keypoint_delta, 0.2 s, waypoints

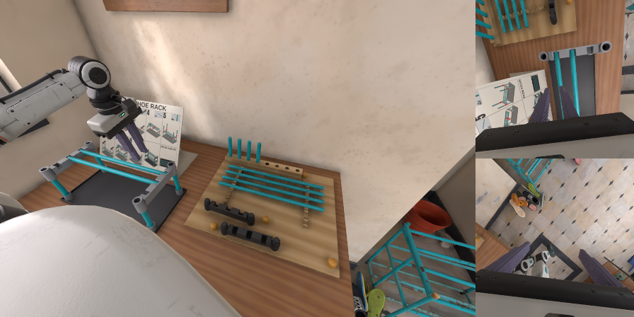R 470 308 -179, 0 100 0, 26 0 -97, 128. L -321 376 479, 4 99 14, -32 14 -94, 25. Base. Head 40 40. Camera 574, 0 64 77, 100 0 0

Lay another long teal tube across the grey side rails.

R500500500 L552502502499499495500501495 E499500
